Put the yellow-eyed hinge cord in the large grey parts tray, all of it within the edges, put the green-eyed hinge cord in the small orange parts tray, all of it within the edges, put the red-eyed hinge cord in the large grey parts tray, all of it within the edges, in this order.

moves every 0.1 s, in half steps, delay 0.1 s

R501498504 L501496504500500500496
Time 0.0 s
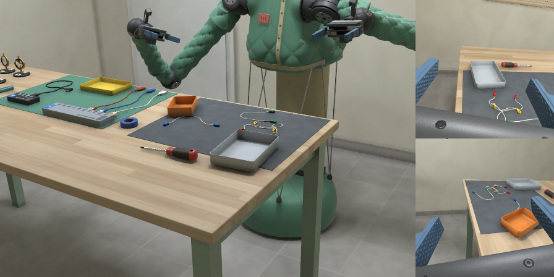C523 R453609770567508426432468434110e442688901 L593591664434510426427511567110e741627746

L496500501502500498500
L491508498506498497484
R498498502 L480522493513496494500
L470536489522492488488
L461544485526492485500
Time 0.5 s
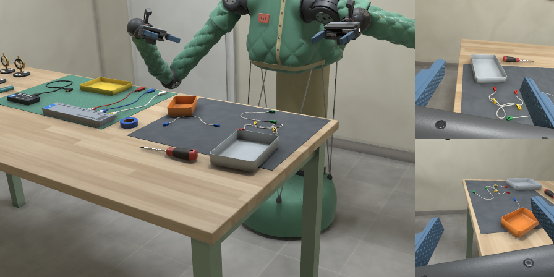C523 R453609770567509426432468434110e442687901 L590595663436518426426509566084e740624743

L460548483527490483488
L461550485529490482500
L461548487531490482487
L463548486531490482500
L461548487529490482488
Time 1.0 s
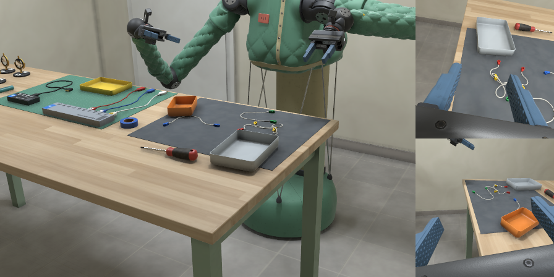C523 R453609770567509426432468434110e442687901 L579609657447547429421504561057e732603723

L461550487531490482500
L461548487531490482489
L461550487529492482500
L459552487529492482491e417412436
L457556486530490484500e409420437
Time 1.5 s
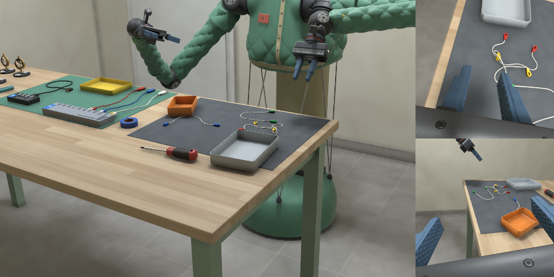C523 R453609770567509426432468434110e442687901 L568624653463573442416501555025e715577705

L450564485532490484497e391408437
L450568485528492485500e384410442
L452568484524492485500e378424447
L461556489518494489500e395438460
L474536493513496494500e416456473
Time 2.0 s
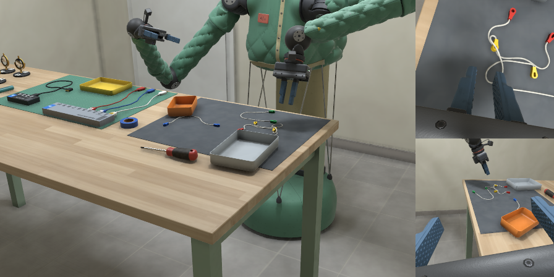C523 R453609770567509426432468434110e442687901 L555643648479589461412500547022e689556691

L487516496508498497500
L498504500
hold
R500498502
hold
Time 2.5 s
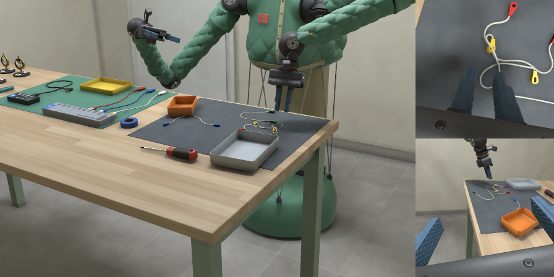C523 R453609770567509426432468434110e442687901 L553647647481592465411500546022e679550688

L498496502
hold
L499492504
hold
L501494504
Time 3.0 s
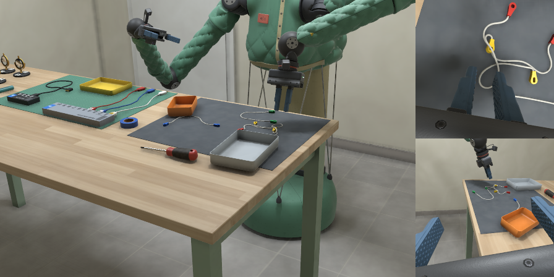C523 R453609770567509426432468434110e442687901 L553646647481592465411500546022e679550688

hold
hold
L501506504
L501518504500498500500
L501534506500494500500e469496487
L501546506500492500500e453480486
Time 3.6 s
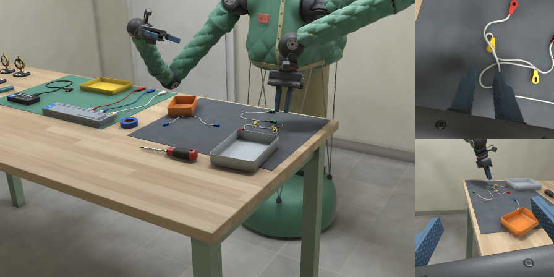C523 R453609770567509426432468434110e442687901 L553649647481592465411500546022e679551687

L501544506e453486486
L503534504498496498500
L503524504
L503514504
L503506504
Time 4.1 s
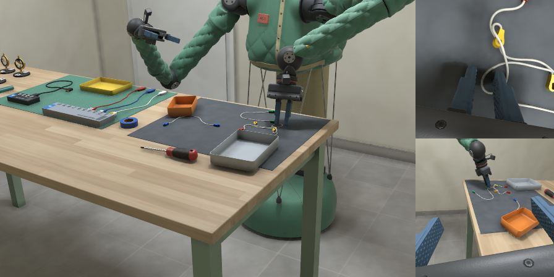C523 R453609770567509426432468434110e442687901 L553660648484592463409501541022e672549685

L502502502500500500497
hold
hold
L502502502500500500480
hold
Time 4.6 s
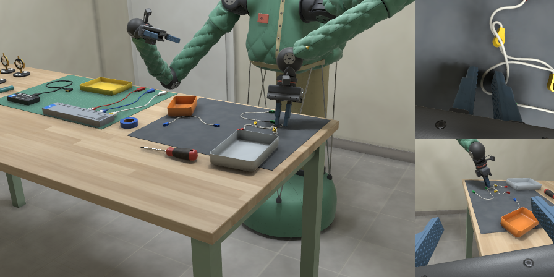C523 R453609770567508426432468434110e442687901 L553660648483591463409500541019e672549685

hold
hold
hold
L500484500
L498464498
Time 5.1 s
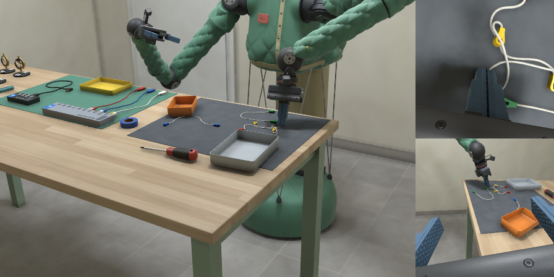C523 R453609770567509426432468434110e442687901 L553660648483591463409500541000e672549685

L487432494
L476406492e485466507
L470394489e479462506
L469396485e474462505
L474404489e477462506
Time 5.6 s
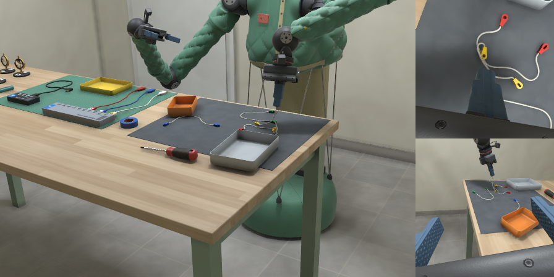C523 R453609770567509426432468434110e442687901 L548639645483591463409500541000e673542688

R500498502 L484418493e485472507
L490424492e489478506
L494432489
L487430474
L480428457
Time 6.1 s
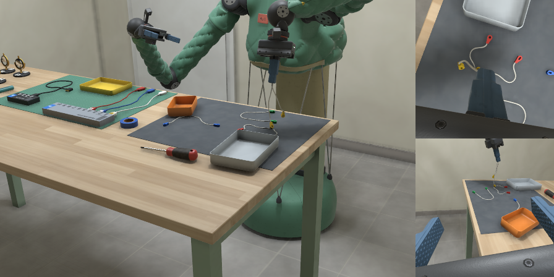C523 R453609770567509426432468434110e442687901 L544619641483591463409500541000e672534691

L473438442498500500500
L467454433
L461472418496500501500e433498478
L459488408e424508471
L457496400496500503500e417514470
